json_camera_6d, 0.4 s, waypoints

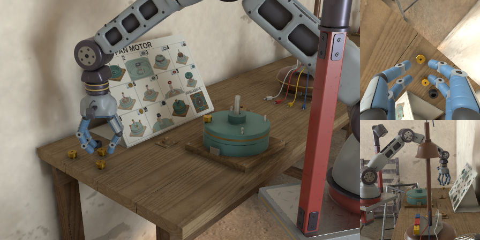R -209 68 1085, 0 93 38, -100 -1 3, 34, tips 18 -25 146, 18 25 146, -18 25 147, -18 -25 147. Base. Camera 530, 0 -93 -38
{"arm": {"position": [-0.209, 0.068, 1.085], "rotation": [-0.030, 0.378, -0.925, -1.000, -0.015, 0.027], "gripper": 0.034, "thumb": [0.018, -0.025, 0.146], "index": [0.018, 0.025, 0.146], "middle": [-0.018, 0.025, 0.147], "ring": [-0.018, -0.025, 0.147]}, "base": [0.000, 0.000, 0.000]}

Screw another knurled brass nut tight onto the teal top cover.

{"arm": {"position": [-0.212, 0.105, 1.102], "rotation": [-0.032, 0.377, -0.925, -0.999, -0.016, 0.028], "gripper": 0.034, "thumb": [0.018, -0.026, 0.146], "index": [0.018, 0.026, 0.146], "middle": [-0.018, 0.024, 0.146], "ring": [-0.018, -0.025, 0.147]}, "base": [0.000, 0.000, 0.000]}
